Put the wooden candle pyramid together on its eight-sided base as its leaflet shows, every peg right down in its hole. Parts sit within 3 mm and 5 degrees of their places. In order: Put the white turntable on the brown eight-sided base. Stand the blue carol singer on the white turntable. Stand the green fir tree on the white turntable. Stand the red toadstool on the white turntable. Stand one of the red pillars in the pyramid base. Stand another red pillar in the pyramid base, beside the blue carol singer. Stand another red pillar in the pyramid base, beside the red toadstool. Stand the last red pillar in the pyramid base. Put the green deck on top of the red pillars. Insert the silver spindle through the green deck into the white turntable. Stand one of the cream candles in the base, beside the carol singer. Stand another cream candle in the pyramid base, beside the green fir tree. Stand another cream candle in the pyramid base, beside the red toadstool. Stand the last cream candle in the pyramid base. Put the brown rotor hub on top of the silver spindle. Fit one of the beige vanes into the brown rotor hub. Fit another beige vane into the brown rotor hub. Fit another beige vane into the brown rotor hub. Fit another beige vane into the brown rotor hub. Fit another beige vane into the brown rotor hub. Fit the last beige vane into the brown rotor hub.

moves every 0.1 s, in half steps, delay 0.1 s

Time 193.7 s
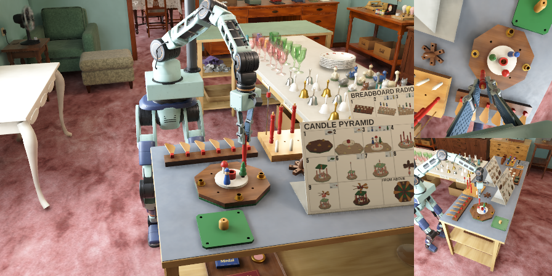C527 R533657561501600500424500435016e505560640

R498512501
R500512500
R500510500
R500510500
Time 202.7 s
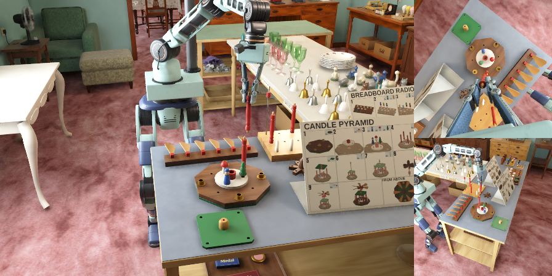C527 R534617558493599485410500543016e508553652

R434532424498480501500
R440546424498480501500
R445556424497482499500
R450566432499486498500
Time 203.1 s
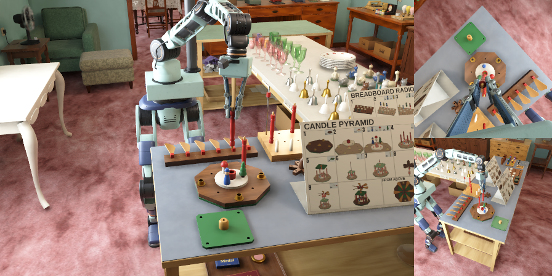C527 R519625541495599484404500528016e502557639

R456574439500488500500e482550449
R465582450498490501500e490548458
R472586462497492499500e493542468
R482576475497494499500
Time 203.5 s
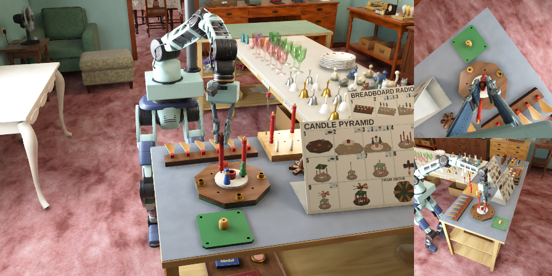C527 R511640529496599484402500520016e497568627

R492562486
R498542495
R497524499
R499512503500498500500
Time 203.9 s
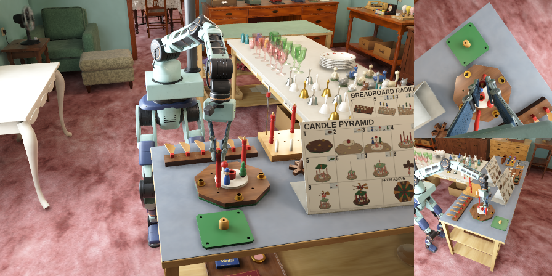C527 R508654525497598483402500518016e497574623

R501504502
R502500499
hold
hold
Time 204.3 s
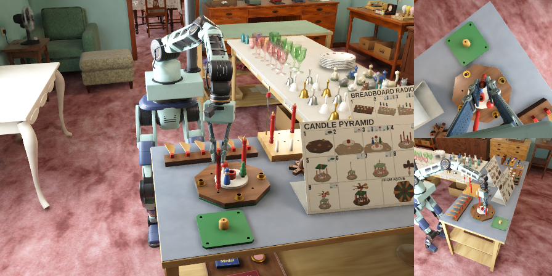C527 R509656526497598483401500517016e497575623

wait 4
R498502501
R496506502499500498500
R496508502
R499510503
R500510500
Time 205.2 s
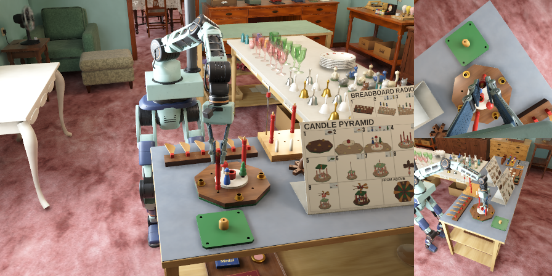C527 R508657526498598482401501517016e497574624

R500512500
R500512500
R500512500
R500510500
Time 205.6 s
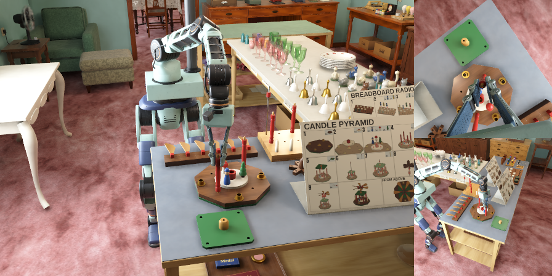C527 R508659526498598482401501517016e497575623

R498508501
hold
hold
R500504500502500499500
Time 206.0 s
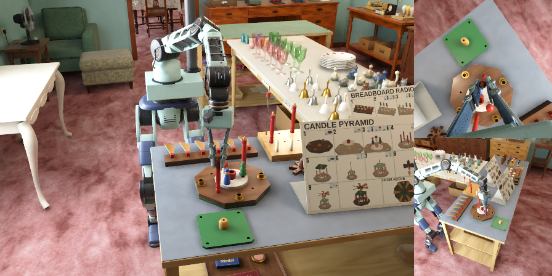C527 R508660526498598482401501517016e497575623

hold
hold
R500504500500500500518
hold
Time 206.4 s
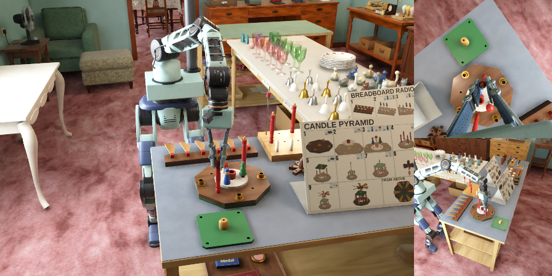C527 R508660526499598483401502517016e497575623

hold
R500500500
hold
hold
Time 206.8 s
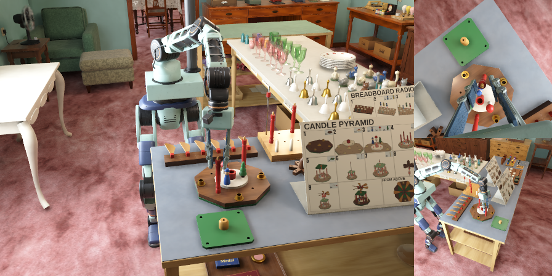C527 R508661526498598483401501517034e497575623

R500492500
R500478500
R500460500
R500444500
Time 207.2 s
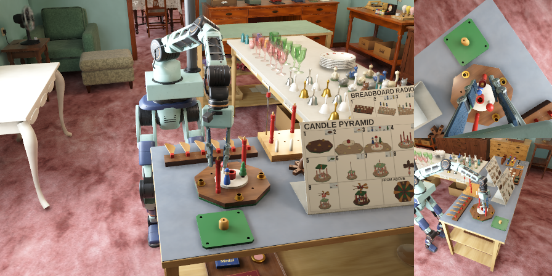C527 R508659526499598483401502517034e497574623

R514440511
R539444533502496499500
R559460555503494501500
R572474564503492501500
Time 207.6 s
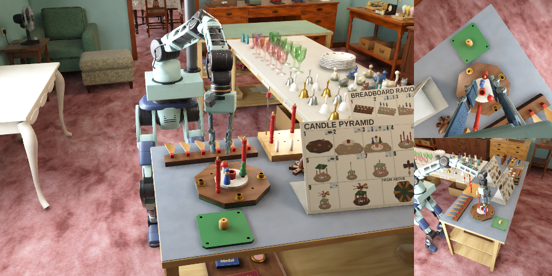C527 R511647529499599483401502516034e497568627

R576486569504492500500e540476552
R577492571504490500500
R577496571504490500500
R577496571504488500500
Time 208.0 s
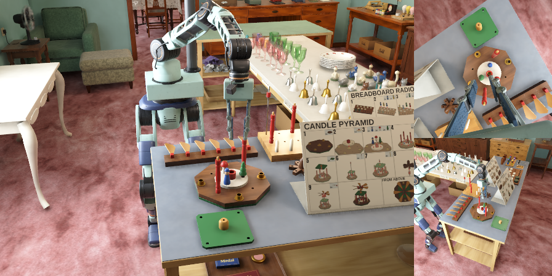C527 R528643544500599485400501509034e505562638

R575498572504488500500
R575498572504488500500
R574498574506488499500
R571498576507486501500
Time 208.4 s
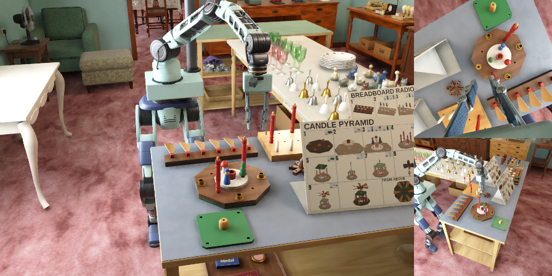C527 R545642560501599487400501500034e511558649

R566496576505486502500e524496544
R567496582504486500500e523494547
R561498584504488500500
R558498586504488500500
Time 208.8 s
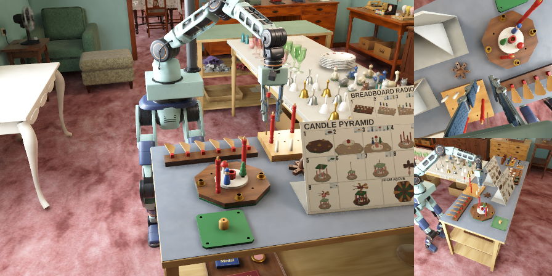C527 R558641575501600491400501491034e516556658

R556496587505486502500
R554496592505486502500
R549498592504488500500
R547498593504488500500
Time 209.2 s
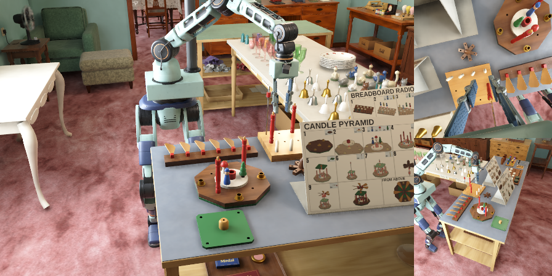C527 R572641597501600494402500480034e518554668

R547496593505488502500e510498543
R549498592505490502500e512502543
R549504592504490500500e511504541
R547508591504492500500
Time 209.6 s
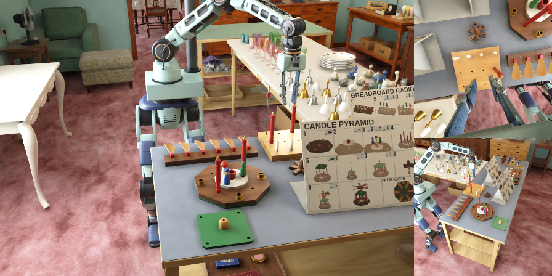C527 R583640617501600497404500472034e520553678

R539514579503494501500
R532522562503494501500
R523524542
R512522521
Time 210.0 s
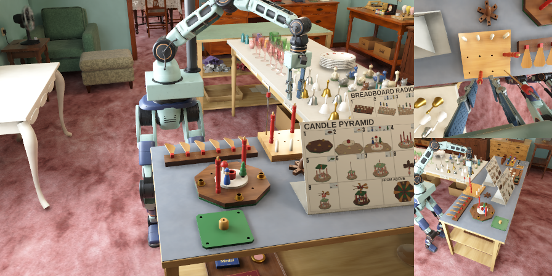C527 R592643635500600499406500466034e522554685

R504516509500498500500
R502508504
R501504502
hold
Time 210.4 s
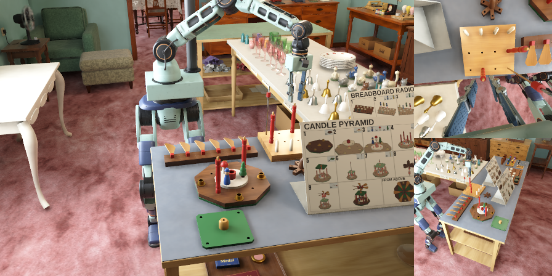C527 R594647638500600500406500465034e524556687

hold
hold
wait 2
R500512500
R500528500502500499500
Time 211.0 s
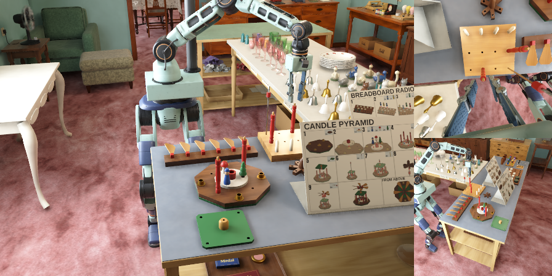C527 R594647638500600500406500465034e524556687

R498548501
R499558498
R500546500
R500522500
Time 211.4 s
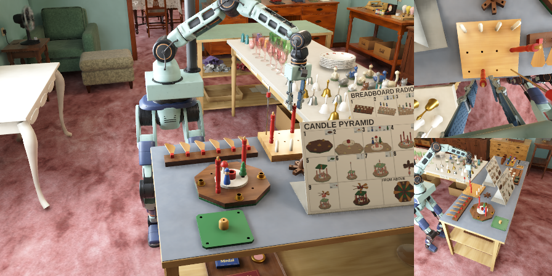C527 R594658638500600501406500465034e526559686

hold
hold
R500500500
R500500500500500500474
hold
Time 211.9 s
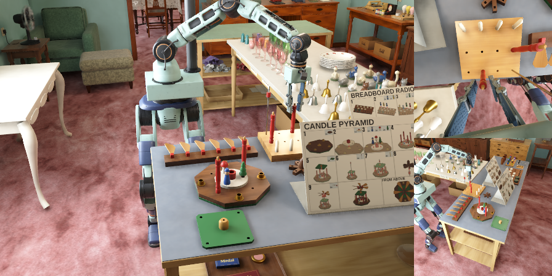C527 R593659638501600500406501465034e526560686

hold
hold
hold
hold
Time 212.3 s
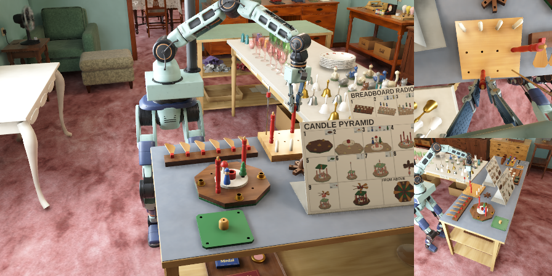C527 R594659638501600501406501465016e526560686

R500498500
R500490500
R500482500
R500474500
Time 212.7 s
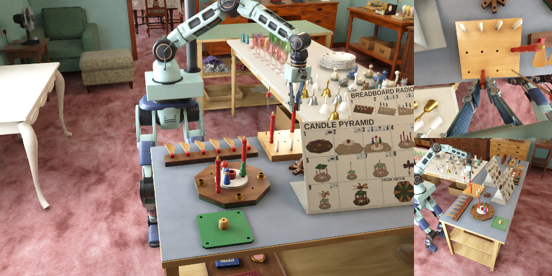C527 R594658638501600500406501465016e526559686

R497466493
R494460481
R484454459e492490486
R477454438
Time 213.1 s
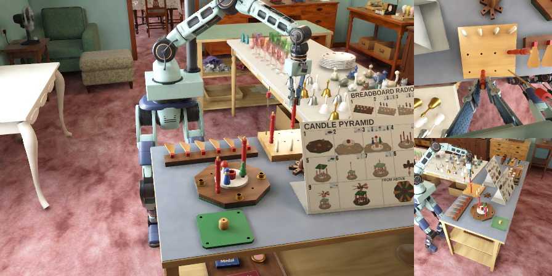C527 R593651636501600500406501465016e524557685

R471454419
R464458409
R457464407
R449470409
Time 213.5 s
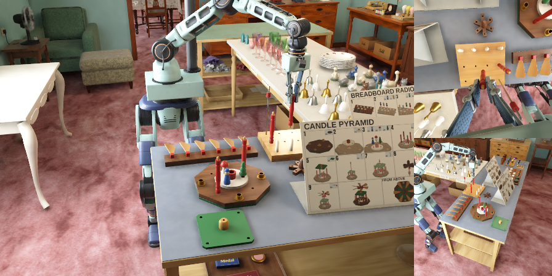C527 R585640617500600501406501465016e522555676

R437478416
R424488426
R414500439e473476483
R406508450e472472491
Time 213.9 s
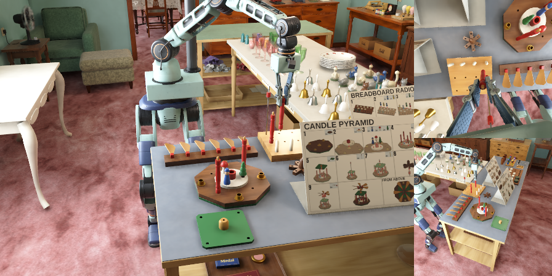C527 R570636599501600501406501465016e516552667

R404514455e469472490
R403516453e470478482
R405516448e472486475
R408514444e474492470
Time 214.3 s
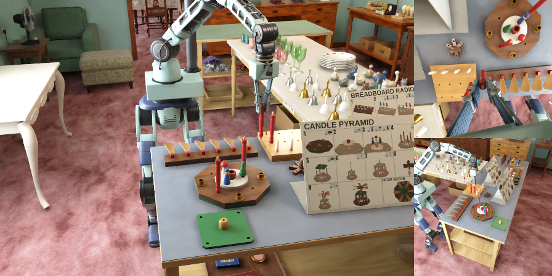C527 R549639589501600500406501465016e510547664

R409514442e477496467
R410514439e477502462
R413516436e477506458
R415516435e478510455
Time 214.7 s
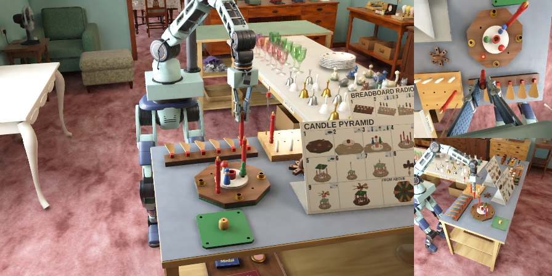C527 R529643575501600501406501465016e504546656

R415518437e477514453
R418524438e476520451
R425532444
R438538453
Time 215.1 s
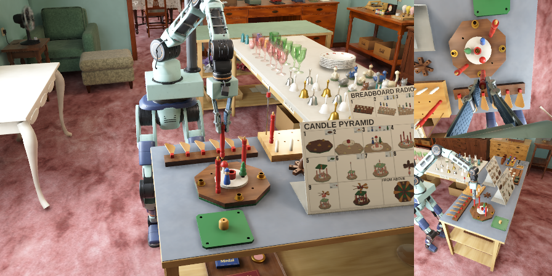C527 R510648561500600501406500465016e499549645

R460538469
R480532485
R491522495
R496510500
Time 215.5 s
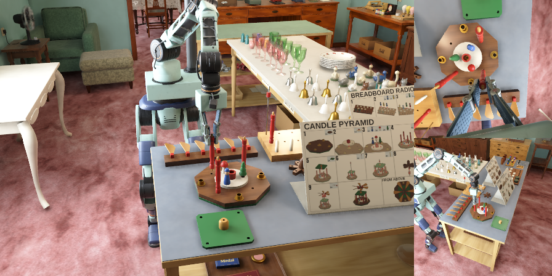C527 R503655556500600501406501465016e496554637

hold
hold
R502500499
hold
hold
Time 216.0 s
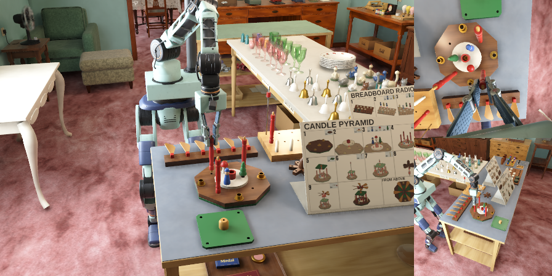C527 R503656555500600500406500465016e496554637

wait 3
R498502501
R498506501499500498500
R497510499
R499510498
R500510500
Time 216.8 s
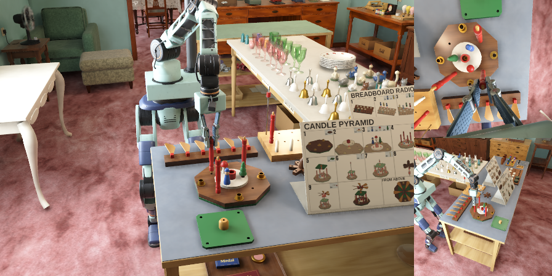C527 R502657555501600500406501465016e496554636

R501510502
R500512500
R500512500
R500510500
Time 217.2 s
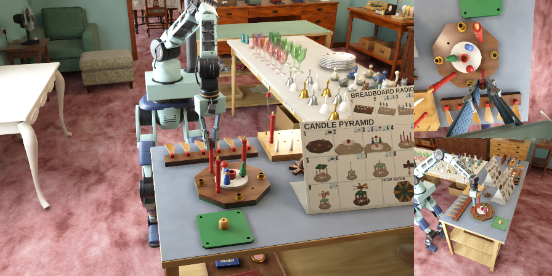C527 R502660556501600500406501465016e496555636

R500508500
hold
hold
R500500500
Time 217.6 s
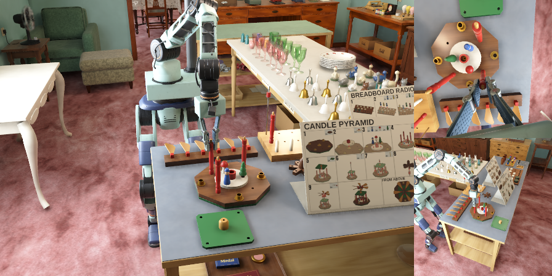C527 R502661555501600500406501465016e496556635

hold
hold
hold
R500502500500500500518
hold
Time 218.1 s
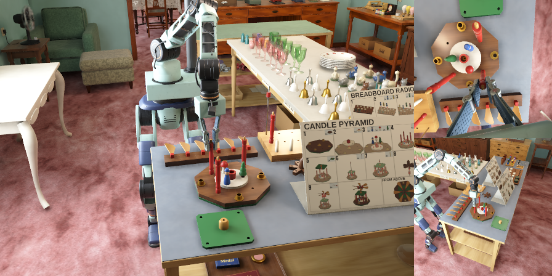C527 R502661555501600500406501465016e496556636

hold
hold
hold
hold
R500494500
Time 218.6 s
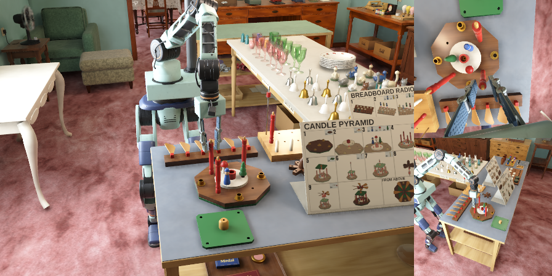C527 R502661555501600500406501465034e496556635

R500484500
R500468500
R500450500
R500442500
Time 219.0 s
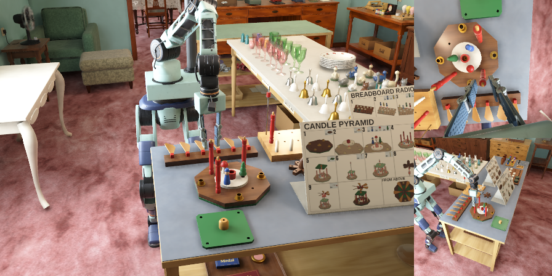C527 R502656555501600500406501465034e495554636

R502450499
R500466500
R500476500
R500482500
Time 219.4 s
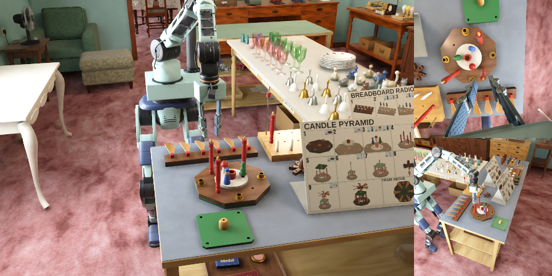C527 R502646556501600500406501465034e493550639

hold
hold
hold
B500499500
B498494500
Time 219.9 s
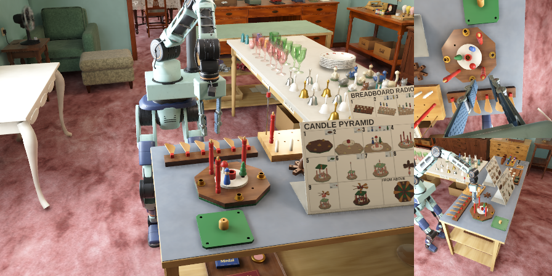C527 R502644556501600500406501465034e493549639

B495487500
B493480500
B491474500
B490470499
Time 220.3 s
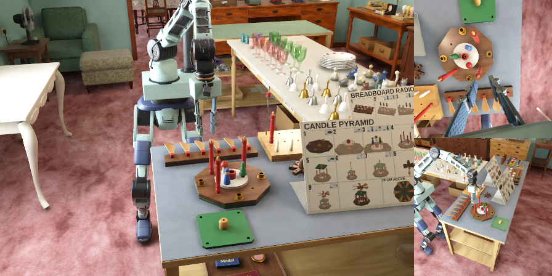C527 R497644556501600500406501465034e488550640

B489468499
B489469500
B490472500
B492476500
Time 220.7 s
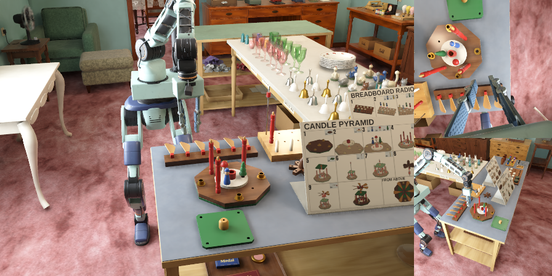C527 R482644559501600500406501465034e473550642

B494482500
B496490500
B499497500
B500499503
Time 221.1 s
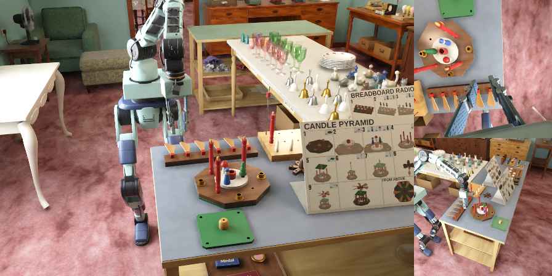C527 R473644560501600500406501465034e465549644

B500496507
B500493512
B501490517
B501487522
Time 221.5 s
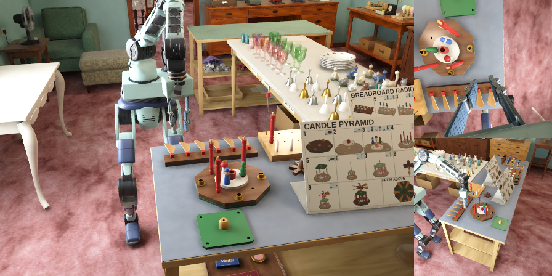C527 R475644561501600500407501464034e464550644

B501484526
B501482530
B501480534
B501478538
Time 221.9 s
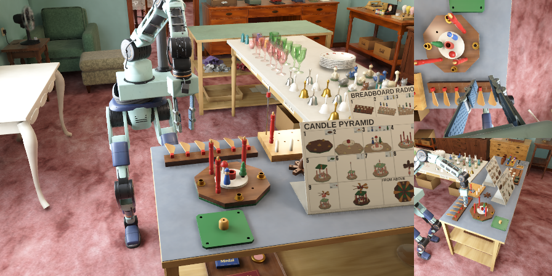C527 R480644564501600500410501456034e463550646

B501476542
B502474545
B502472549
B502470552
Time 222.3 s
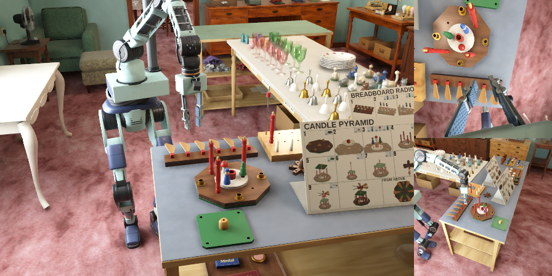C527 R487644570501600500416501445034e460550649

B502469554
B503467558
B503465561
B503464563
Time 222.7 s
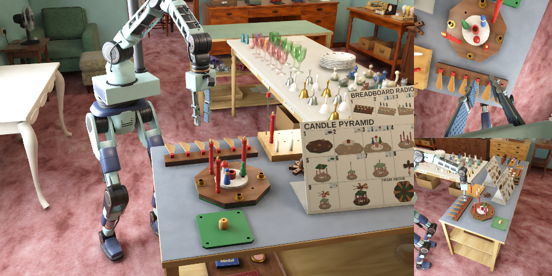C527 R495644579501600500426501432034e455550653

B503463563
B504462565
B504462566
B503461568
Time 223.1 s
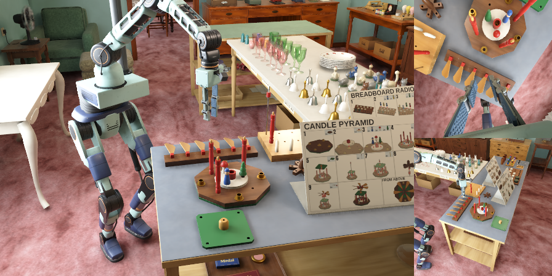C527 R503644591501600500441501419034e449550656

B503461569
B504461569
B504461568
B503460568
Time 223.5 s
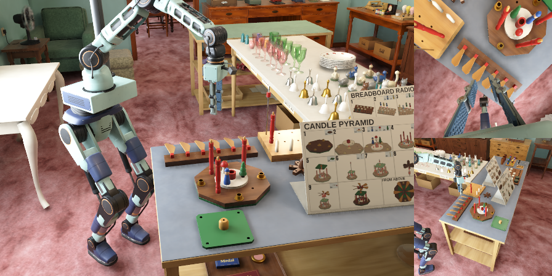C527 R509644605501600500459501409034e443550658

B503461567
B503462566
B504463565
B503464562
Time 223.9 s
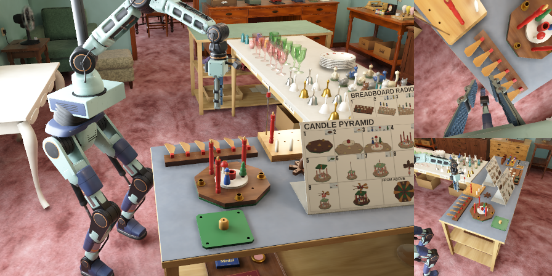C527 R511644621500600501479501402034e435550658

B503464562
B503466560
B503467557
B502469553
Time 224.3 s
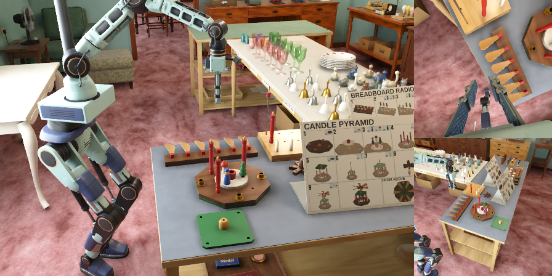C527 R510644634500600501498501400034e429550657

B502471550
B502473548
B502475544
B501477540
